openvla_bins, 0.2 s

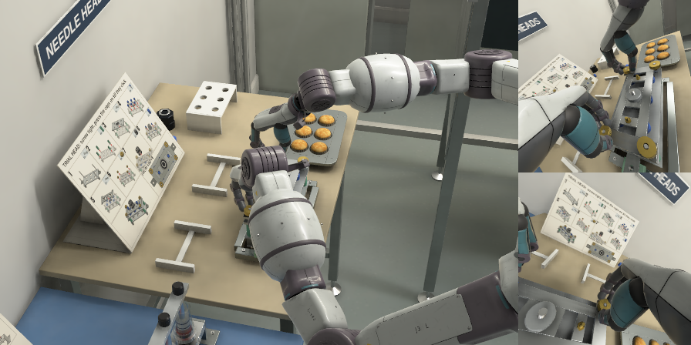R 30 -49 1959, 2 77 64, -89 -27 35, 18, tips 17 38 153, 34 74 154, 9 77 154. L -20 86 1800, 2 77 64, 48 55 -68, 18, tips 21 -39 153, 34 -76 154, 8 -78 154. Base. Camera 1349, -3 -77 -64

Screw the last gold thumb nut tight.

128 128 128 129 132 133 6 129 129 127 128 128 128 128 128 128 128 128 128 128 128 128 7 128 128 128 128 128 128 128 128 128 128 128 128
